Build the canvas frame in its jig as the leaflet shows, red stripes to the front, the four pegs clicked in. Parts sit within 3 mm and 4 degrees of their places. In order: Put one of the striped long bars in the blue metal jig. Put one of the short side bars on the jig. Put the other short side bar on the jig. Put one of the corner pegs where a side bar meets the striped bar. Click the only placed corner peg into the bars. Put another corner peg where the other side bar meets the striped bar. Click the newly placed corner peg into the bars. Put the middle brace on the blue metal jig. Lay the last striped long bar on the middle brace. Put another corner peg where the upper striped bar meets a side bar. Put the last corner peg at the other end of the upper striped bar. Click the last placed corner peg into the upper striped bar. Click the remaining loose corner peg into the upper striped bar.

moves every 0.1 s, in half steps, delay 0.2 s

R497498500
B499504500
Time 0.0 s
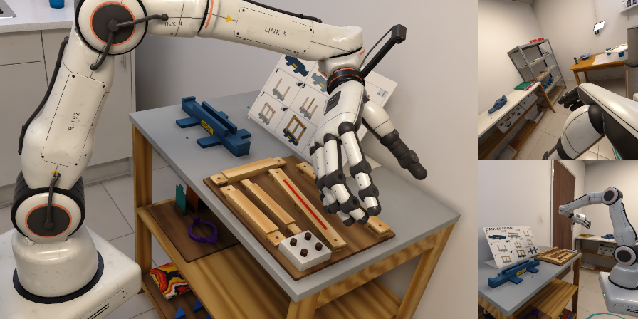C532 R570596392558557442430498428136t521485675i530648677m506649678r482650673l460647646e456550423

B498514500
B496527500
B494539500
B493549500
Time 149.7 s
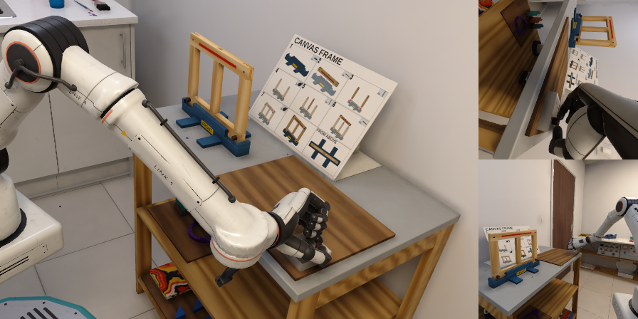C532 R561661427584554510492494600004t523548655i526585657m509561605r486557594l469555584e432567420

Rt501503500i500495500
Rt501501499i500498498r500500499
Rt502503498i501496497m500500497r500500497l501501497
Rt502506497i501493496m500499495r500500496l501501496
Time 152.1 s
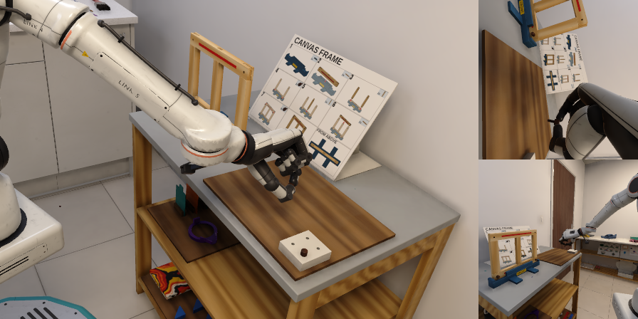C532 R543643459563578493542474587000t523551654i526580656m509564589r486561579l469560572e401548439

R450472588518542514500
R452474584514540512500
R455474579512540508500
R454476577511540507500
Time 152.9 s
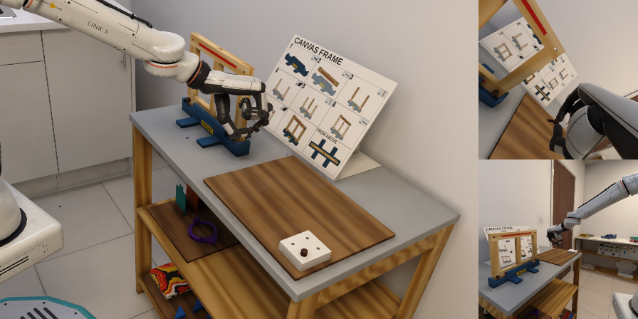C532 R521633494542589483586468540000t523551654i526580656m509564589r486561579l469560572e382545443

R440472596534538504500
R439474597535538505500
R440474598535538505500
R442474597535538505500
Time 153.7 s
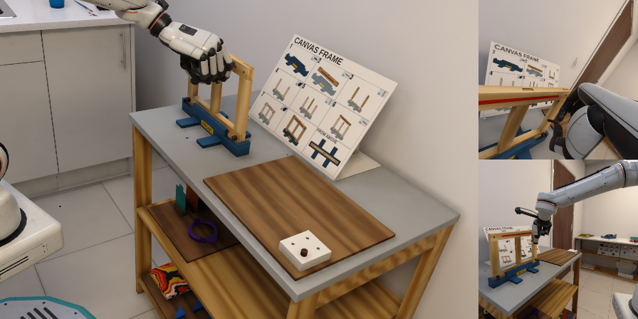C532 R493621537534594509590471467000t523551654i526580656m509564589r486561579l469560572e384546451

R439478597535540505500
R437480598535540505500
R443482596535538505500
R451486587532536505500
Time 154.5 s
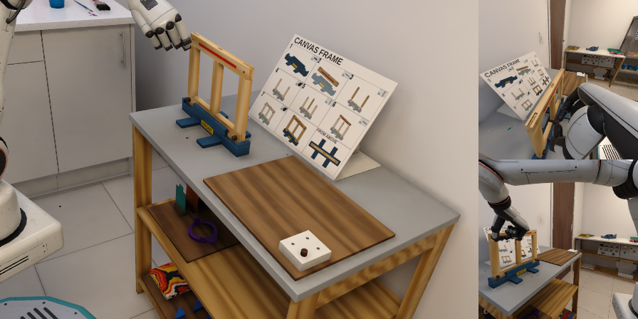C532 R467613579543585532553505416000t523551654i526580656m509564589r486561579l469560572e390557484

R506500508504500502500
hold
Rt502508496i502491496
Rt501505498i501494498
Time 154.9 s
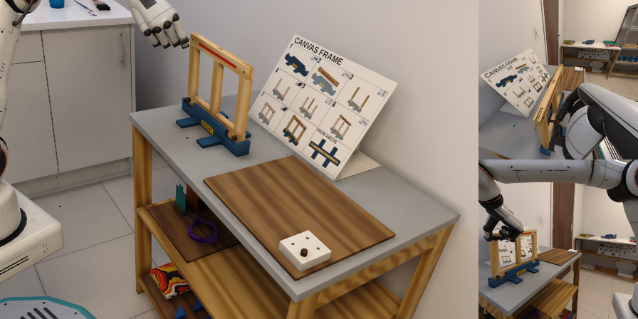C532 R467613582543584533551508414000t523551654i526580656m509564589r486561579l469560572e390559486

Rt501504498i501495498
hold
hold
hold
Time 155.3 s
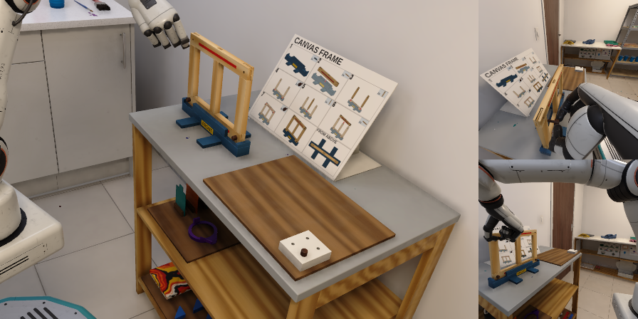C532 R467613582542584534551508415000t524550654i526580657m509564589r486561579l469560572e390559486

R502498496
R502498493
hold
hold
hold
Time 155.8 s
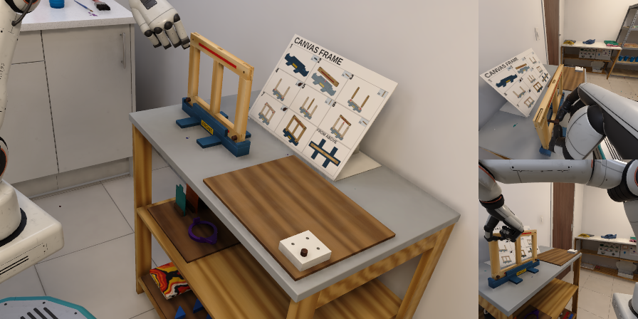C532 R468613581542584534551508415001t524550654i526580657m509564589r486561579l469560572e390558486

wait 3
R510496503500504500500
R516496508500508500500
R520500509498508501500
R520498509498504504500t501506498i501493497
R521494511495500507500t501507497i501492496
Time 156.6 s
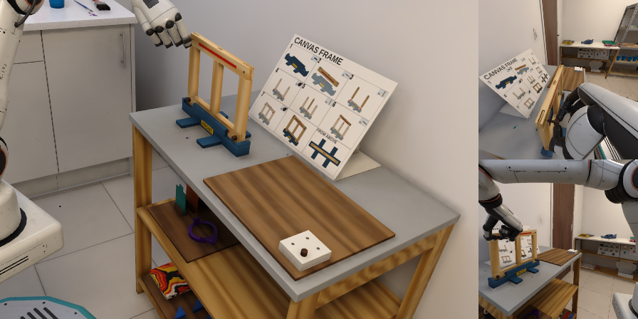C532 R470613583543584532548508413001t524550654i526580657m509564589r486561579l469560572e392562490

R519492511495498509500t501508496i501491495
R512496506t501507497i501493496
Rt502508497i502492496
R500498497t502507498i502493497
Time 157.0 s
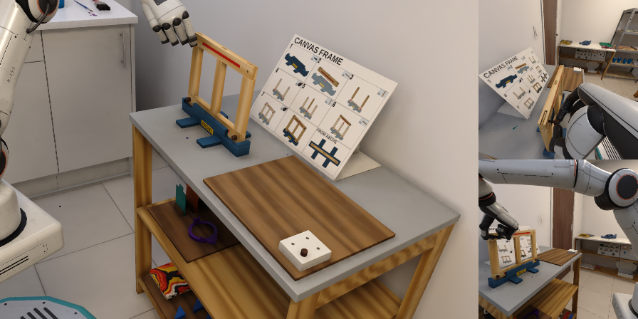C532 R474612585539588528547508412000t523550654i526580657m509564589r486561579l469560572e396567496

Rt501504499i500496498
R500498497500500500500
hold
R500498497
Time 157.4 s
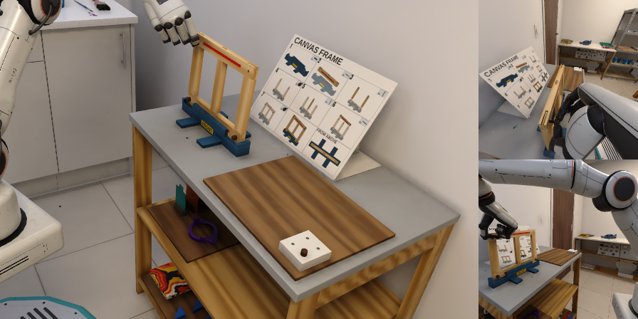C532 R474612585539588529547508412001t523550654i526580657m509564589r486561579l469560572e396567496

hold
Rt501506498i501494497m500500501l500500501
R502498499t502509496i502491495r500500501
R503498500t502511495i502489494
R506498501r499500500
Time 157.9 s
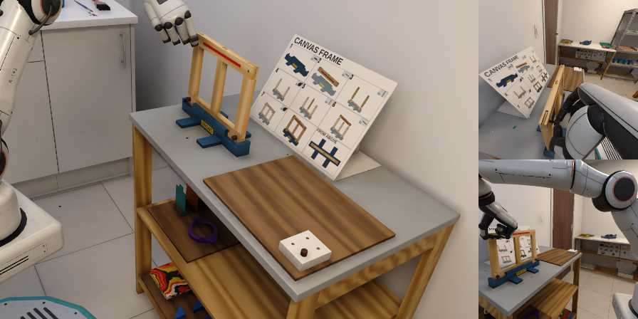C532 R474612585539588528547508412001t523550654i526580657m509564589r486561579l469560572e396567496

R507498502498500501500
R508498504t502510496
R510500503t502513495i502487493r500501499
R510498503501500502500t503515494i503484492
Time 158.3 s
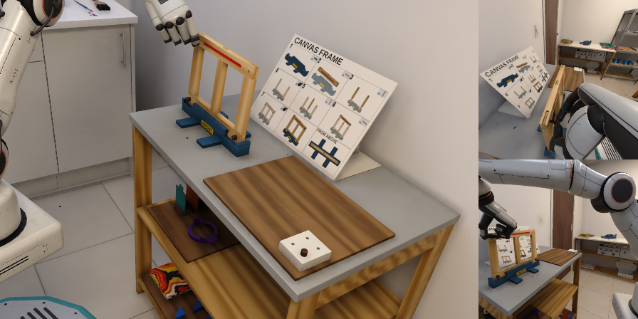C532 R475612586538588528547507412000t523551653i526580656m509564589r485561580l468560573e397568497

R508500504t503517492i503482490
R506500501500500500500t504519491i504480489
R499498496t504521490i501479487m500500499
R491494492503498495500t506522489
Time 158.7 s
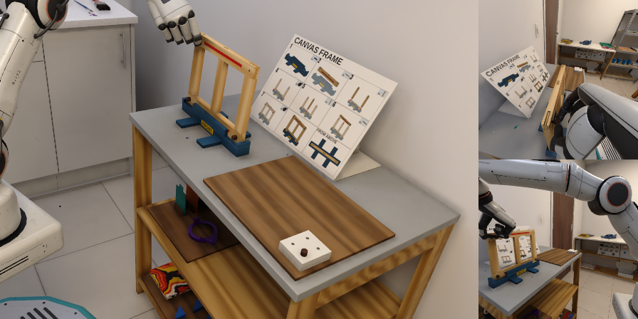C532 R476613587538588528547508412000t522552653i533578656m509564589r485561580l468560573e398570499

R480500485504498492500i502479487
R474500480505500491500
R478502482507500492500
R486500488
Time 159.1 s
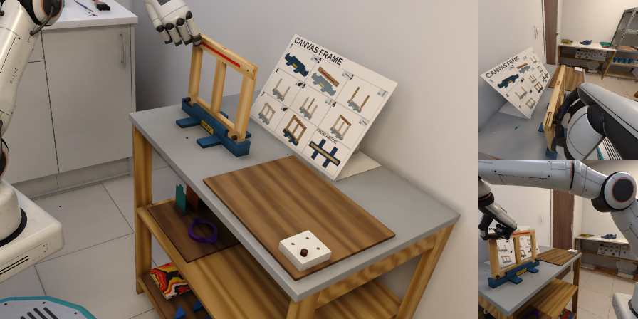C532 R474613585542586530547507412000t520552653i526579656m509564589r485561580l468560573e394564493

R495498494502500499500
Rt508521490i504480489l501500499
Rt507517492i503484491m500501499r500501498
Rt507512495i503488494m500501498r500501497l500501498
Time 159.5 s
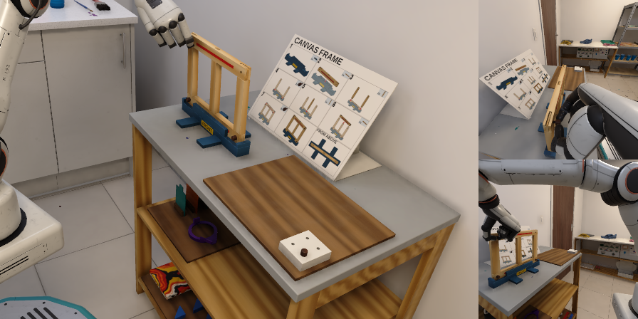C532 R472613584544583532548509413000t521552653i526579656m509564589r485561580l468560573e393562490

Rt506510496i502490495r500501498
Rm500500501l501500500
Ri501489494r500500501l501499501
hold
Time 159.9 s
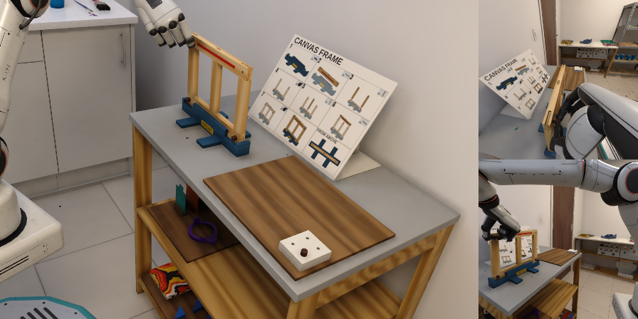C532 R472613584544584532548508413000t524552654i527580657m509565587r486562577l468561570e393562491

hold
hold
R504498499t502510497
R506498501t502507497i502492495
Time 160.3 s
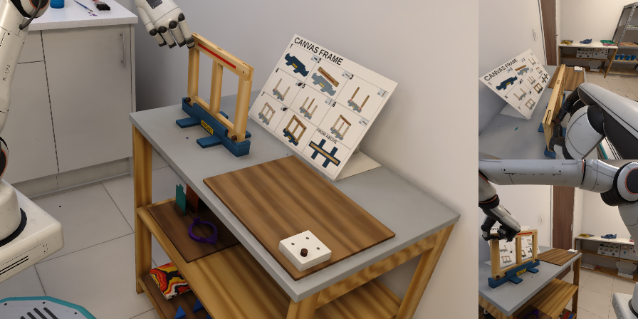C532 R472613584544584532548508413000t525552653i526580657m509565588r486562579l468560571e393562491

R504498499t501502499i501497498
R502498499t500499500i500501500
Rt500499500
Rt500498500i499502500
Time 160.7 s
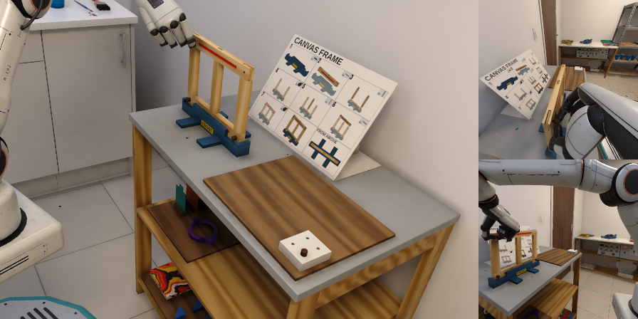C532 R472613584544584532548508412000t525551653i526580657m509565588r486562579l468560571e393562491

Rt500498500
Rt500495500i499506499m500499503r500499502l500499502
Rt500495500m500498509r500495505l502496504
Rt500496501m500497510r500499507l501498505
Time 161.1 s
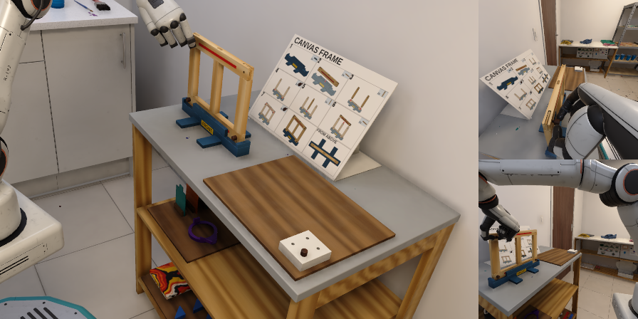C532 R472613584544584532548508412006t524547654i525584657m509564589r486561579l468559572e393562491

Rt500500501i500501500m500498510r500496507l501498508
Rt500502501m500500503r500499509l501499507
Rm500500503l501499505
Rt500501500m500500503
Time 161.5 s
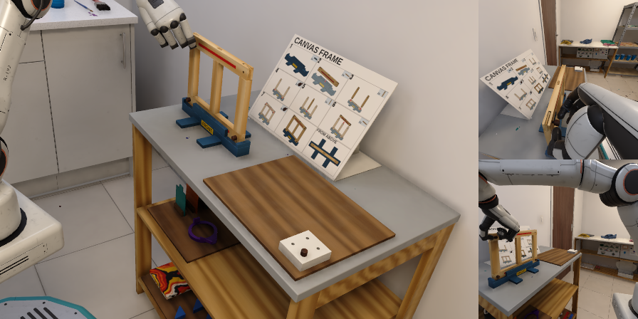C532 R472613584544584532548508413009t524545655i525588657m509561601r486557589l469556581e393562491

Rr500500502l500500502
Rm499500503l500500502
R499498496m499501502
R496498495r500500501
R494498492
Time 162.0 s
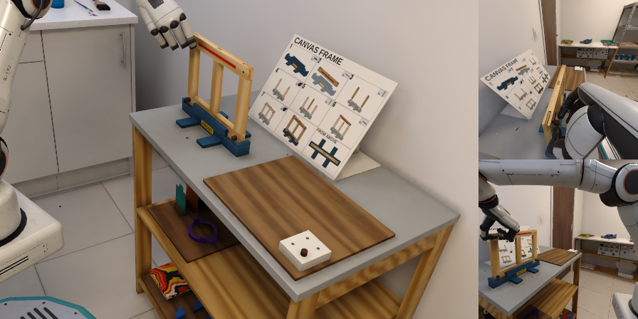C532 R472613584544584532548508413008t524546655i525588657m509561604r486557593l469555584e393562491

R488498489
R485500484m500500501
R490502472496498501500
R501508459491496502500t500499500i500501500
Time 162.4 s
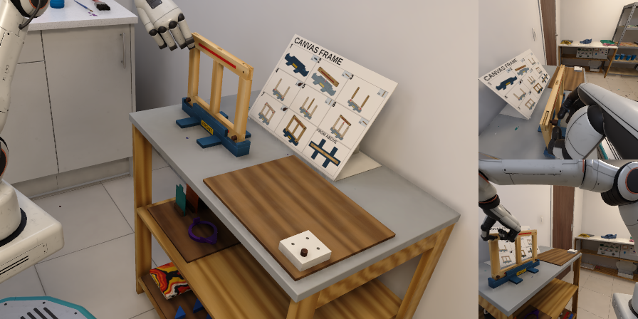C532 R471613583544584532548509413008t524546655i525588657m509562605r486557594l469556584e392561490

R513516439488492504500
R520522423484488505500
R531526407478486505500
R538532396475484504500
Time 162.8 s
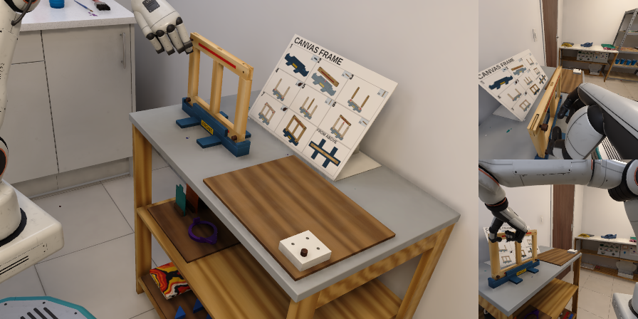C532 R471616572541587528552503415009t524545655i525589657m509562605r486557594l469556584e391555480

R542534392475482507500
R542532392472482507500
R545530393469482506500
R546528394469482506500
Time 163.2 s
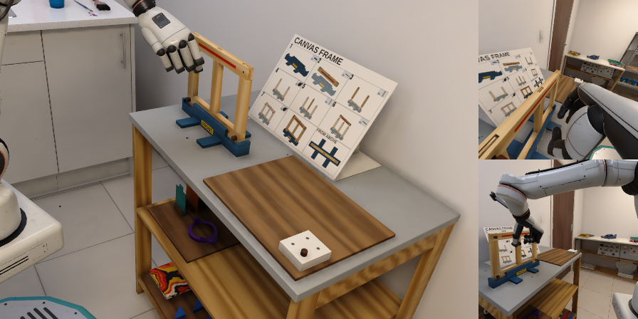C532 R480624550534592518563491423009t524545655i525589657m509562605r486557594l469556584e390550466

R549528395469482506500
R552528395469480506500
R553526397468480505500
R555522398468478505500
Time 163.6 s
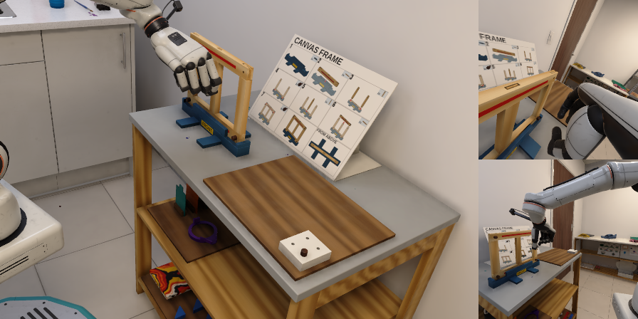C532 R490631526527596501575479438009t524545655i525589657m509562605r486557594l469556584e389547458

R556522397467478506500
R557520398465478505500
R562522398465476505500
R560520402465476505500
